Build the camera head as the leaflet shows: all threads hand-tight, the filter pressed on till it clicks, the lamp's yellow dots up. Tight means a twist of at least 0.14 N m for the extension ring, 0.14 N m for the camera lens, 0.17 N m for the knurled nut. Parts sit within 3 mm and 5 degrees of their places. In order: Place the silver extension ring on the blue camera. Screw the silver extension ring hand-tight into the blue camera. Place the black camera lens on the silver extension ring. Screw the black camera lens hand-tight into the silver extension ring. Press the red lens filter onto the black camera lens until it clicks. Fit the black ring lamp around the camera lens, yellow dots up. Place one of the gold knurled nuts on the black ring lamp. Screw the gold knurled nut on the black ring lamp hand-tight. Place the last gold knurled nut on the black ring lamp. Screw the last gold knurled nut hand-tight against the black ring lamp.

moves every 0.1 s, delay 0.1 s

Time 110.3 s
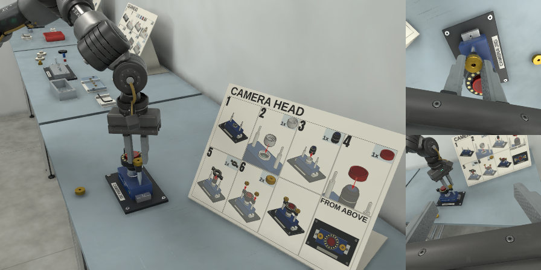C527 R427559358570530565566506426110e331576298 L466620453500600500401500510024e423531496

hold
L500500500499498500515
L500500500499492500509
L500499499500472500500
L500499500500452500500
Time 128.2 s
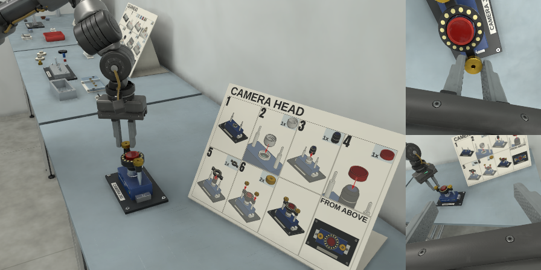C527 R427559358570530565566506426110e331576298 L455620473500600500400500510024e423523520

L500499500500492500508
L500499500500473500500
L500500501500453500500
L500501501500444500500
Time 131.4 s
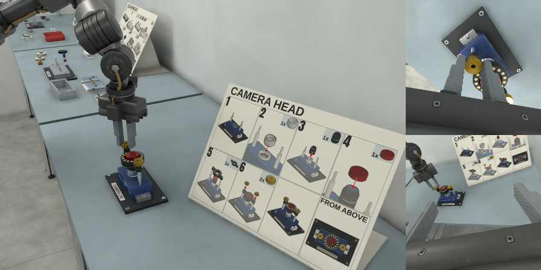C527 R427559358570530565566506426110e331576298 L456620473500600500587500450024e424525521

L499500500500559500500e500500499
L499500500500559500500e501502500
L499499500500560500500e500501501
L499500500500559500500e500500500
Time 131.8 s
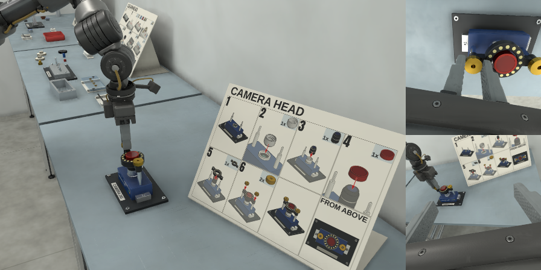C527 R427559358570530565566506426110e331576298 L456620473500600500517500401024e423524521

L499500500500559500500e500499499
L499500500500559500500e501501501
L499499500500559500500
L499500500500560500500e500501501
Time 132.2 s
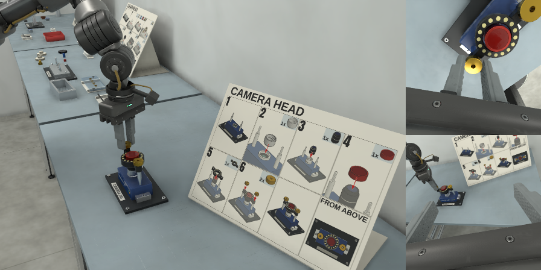C527 R427559358570530565566506426110e331576298 L456620473500600500435500424024e423524521

L499500500500559500500
L499499500500559500500e501502501
L499499500500555500500
L499499500500535500500
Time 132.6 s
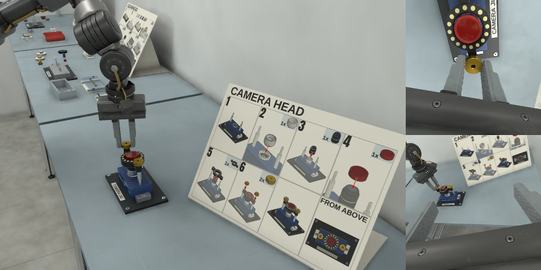C527 R427559358570530565566506426110e331576298 L455620473500600500400500500024e423524521

L499499500500513500500
hold
hold
L500499500500498500514
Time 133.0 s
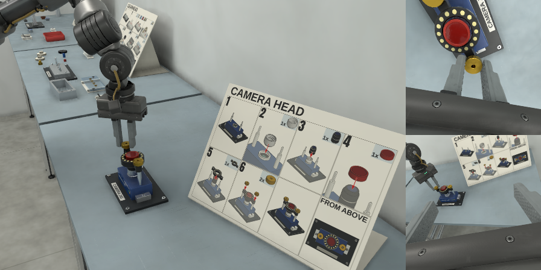C527 R427559358570530565566506426110e331576298 L455620473500600500402500521024e423523520

L500499500500492500508
L500499500500472500500
L500499500500452500500
L500500501500442500500
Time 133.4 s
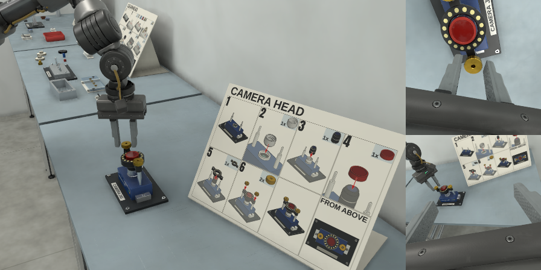C527 R427559357570530565566506426110e331576298 L455620473500600500400500494032e423524521

L500500501500440500500
L500500500500441500500
L500500500500441500500e504510504
L500500500500440500500
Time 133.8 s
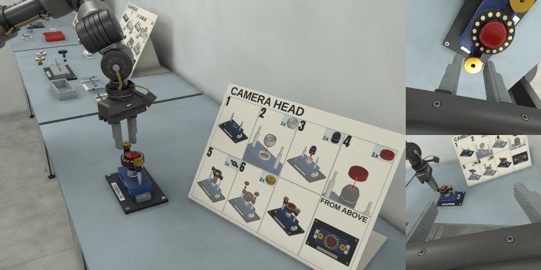C527 R427559358570530565566506426110e331576298 L455620473500600500440500420032e426530523

L500500500500440500500e501503502
L499500500500441500500e500501501
L499500500500441500500e499498499
L499500500500441500500
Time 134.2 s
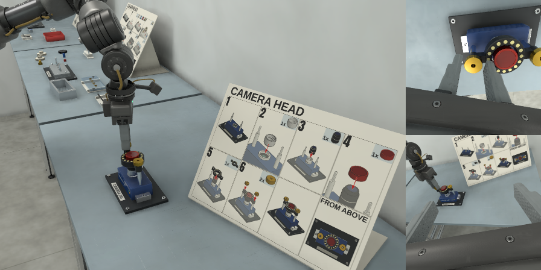C527 R427559358570530565566506426110e331576298 L455620473500600500524500403032e426532524

L500500500500441500500e500499499
L500500501500440500500e500499499
L500499501500441500500e500499499
L500500500500441500500e500501500
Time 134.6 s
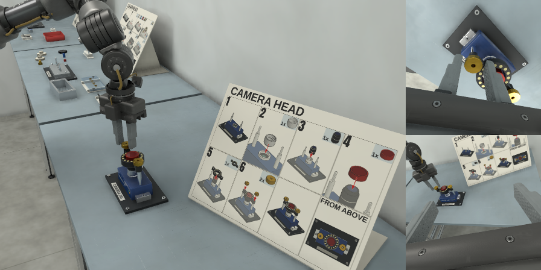C527 R427559358570530565566506426110e331576298 L455620473500600500590500456032e426532524

L500500500500440500500e500499499
L500500500500441500500e500500500
L500500500500441500500e500500500
L500500500500441500500e500500500
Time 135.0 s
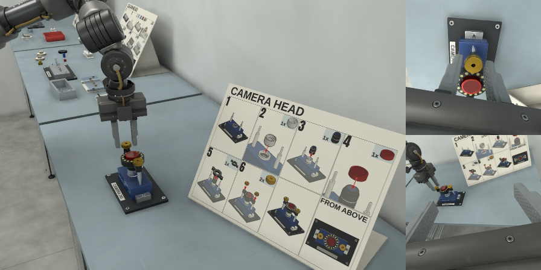C527 R427559358570530565566506426110e331576298 L455620473500600500591500541032e426532524

L500500500500445500468
L500500500500467500500
L500500501500495500500
L500499500499525500500
